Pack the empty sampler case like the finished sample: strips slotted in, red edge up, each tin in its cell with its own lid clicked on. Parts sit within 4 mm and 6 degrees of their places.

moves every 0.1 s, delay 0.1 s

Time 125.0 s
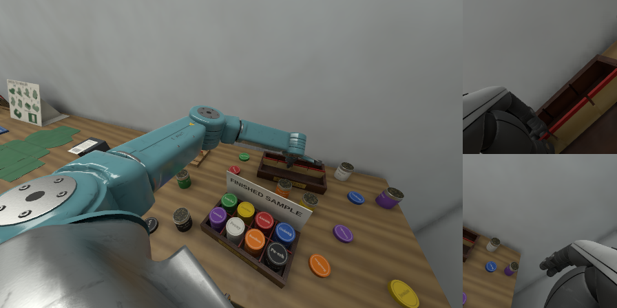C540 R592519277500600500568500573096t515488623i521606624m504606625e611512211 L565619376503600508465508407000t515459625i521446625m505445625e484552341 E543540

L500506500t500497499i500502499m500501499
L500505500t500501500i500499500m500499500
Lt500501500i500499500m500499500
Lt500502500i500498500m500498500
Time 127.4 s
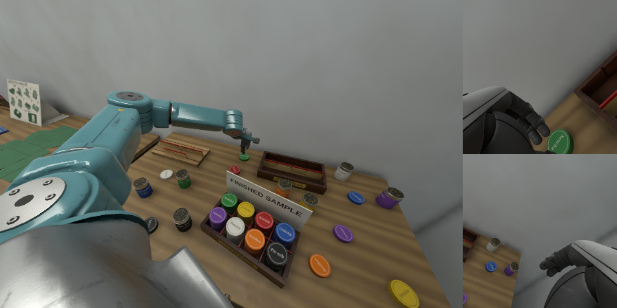C540 R592519277500600500568500573096t515488623i521606624m504606625e611512211 L511608392502600506464506407020t515471625i521436625m505436625e433543343 E543540

L447499515498500500500
L447500516
L447500516
L447500516499500501500
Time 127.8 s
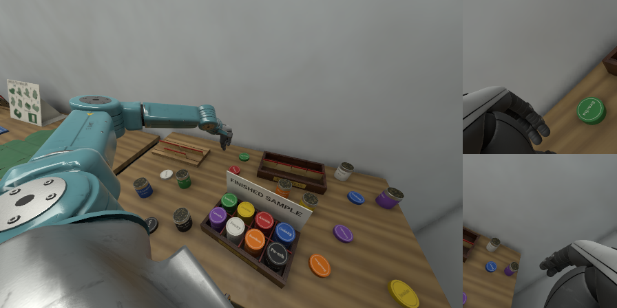C540 R592519277500600500568500573096t515488623i521606624m504606625e611512211 L492608397502600504463504407020t515471625i521436625m505436625e422543338 E543540

L447499516
L447499516
L447500516499500500500
L447500516
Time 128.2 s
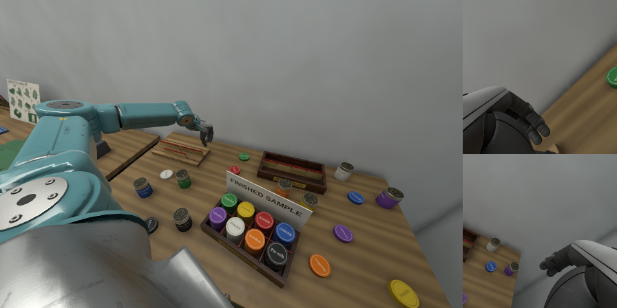C540 R592519277500600500568500573096t515488623i521606624m504606625e611512211 L469608404502600503463503407020t515471625i521436625m505436625e410544331 E543540

L447500516499500501500
L448499516
L448500515
L447500515499500501500
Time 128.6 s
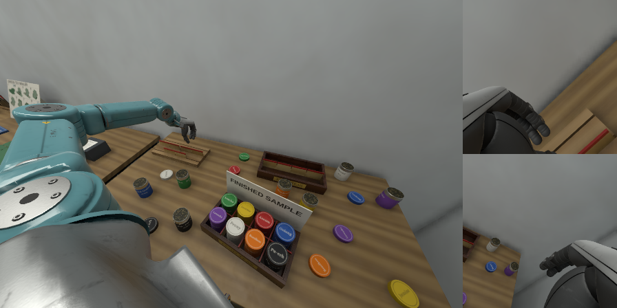C540 R592519277500600500568500573096t515488623i521606624m504606625e611512211 L445608411501600501463502407020t515471625i521436625m505436625e404543325 E543540

L448502515
L452506515
L466513511
L483518505
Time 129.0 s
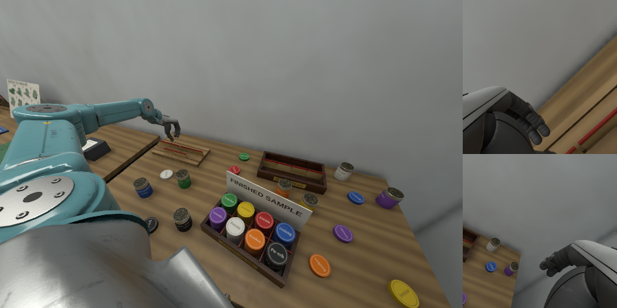C540 R592519277500600500568500573096t515488623i521606624m504606625e611512211 L427609416501600500463500407020t515471625i521436625m505436625e404543326 E543540

L494514502
hold
hold
hold
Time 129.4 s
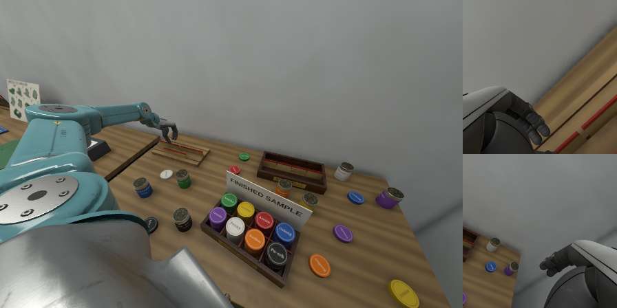C540 R592519277500600500568500573096t515488623i521606624m504606625e611512211 L424614417500600500463500407020t515471625i521436625m505436625e406544327 E543540

L500503500
L500507500
L500509500499500500500
L500509500
L501509499
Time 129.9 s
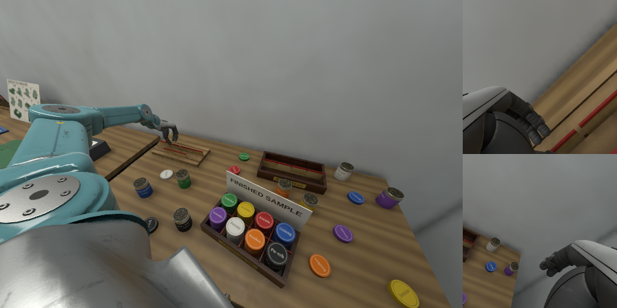C540 R592519277500600500568500573096t515488623i521606624m504606625e611512211 L424617417500600500463500407020t515471625i521436625m505436625e408545328 E543540

L501509499
L500508500
L500508501t500495500i500502500m500503500
L500508500t500493500i500505500m500505500
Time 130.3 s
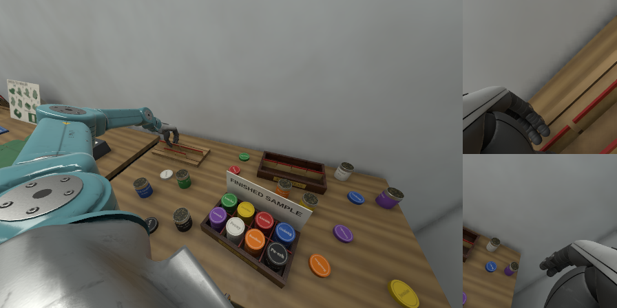C540 R592519277500600500568500573096t515488623i521606624m504606625e611512211 L424620417500600500463500407020t515471625i521436625m505436625e408546329 E543540

L500508500m500505500
L500505500t500494500i500505500m500506500
Lt500494500i500505500m500505500
Lt500494500i500505500m500506500
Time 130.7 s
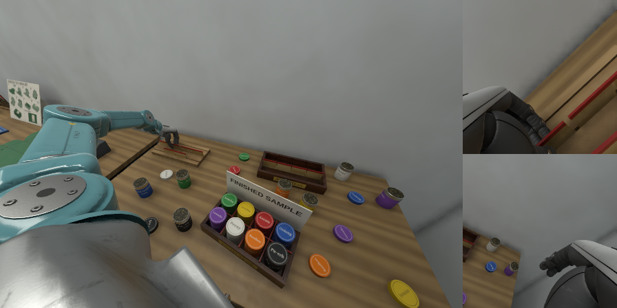C540 R592519277500600500568500573096t515488623i521606624m504606625e611512211 L424623417500600500463500407008t515464625i521441625m505442626e410547330 E543540

Lt500494500i500505500m500506500
Lt500498499i500505500m500501499
Lt501495498i500502499m500502498
Lt501490496i499504498m500503498
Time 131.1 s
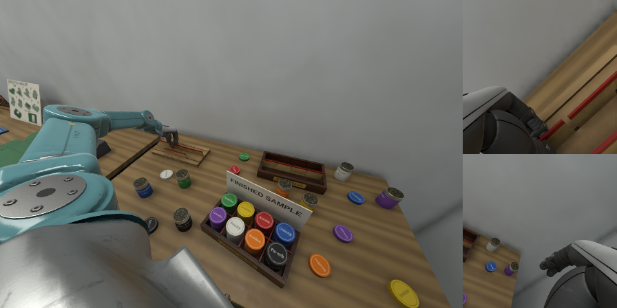C540 R592519277500600500568500573096t515488623i521606624m504606625e611512211 L424623417500600500463500407000t515461626i521446626m504446626e410547330 E543540

Lt502485495i499506497m500505498
L500495500t501485495i499508497m500506498
L500489500
L500486500m500506497
